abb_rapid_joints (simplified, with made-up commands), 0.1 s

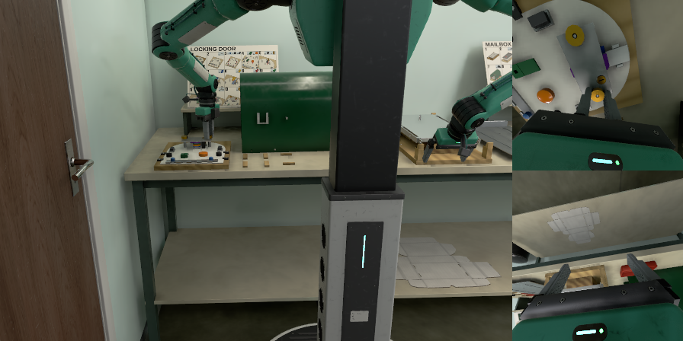R joints -17 75 -70 131 -41 -59 108, 200 -342 94, 59 0 -81, 0 100 0, 110. L joints 58 46 -88 62 79 -62 -99, 638 438 70, 0 0 -100, 88 -47 0, 23. Torso joints 900. Base. Camera -1178 272 532, 95 -1 -32, -2 -100 -1
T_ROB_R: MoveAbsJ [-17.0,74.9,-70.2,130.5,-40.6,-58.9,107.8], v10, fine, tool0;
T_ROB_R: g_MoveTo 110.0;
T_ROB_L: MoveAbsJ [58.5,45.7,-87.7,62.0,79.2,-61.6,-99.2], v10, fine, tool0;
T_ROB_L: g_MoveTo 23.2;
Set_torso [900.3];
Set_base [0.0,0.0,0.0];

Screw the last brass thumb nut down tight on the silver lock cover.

T_ROB_L: MoveAbsJ [58.5,45.6,-87.7,62.0,79.2,-61.6,-98.7], v10, fine, tool0;
T_ROB_L: g_MoveTo 35.2;
Set_base [0.0,-0.1,0.0];
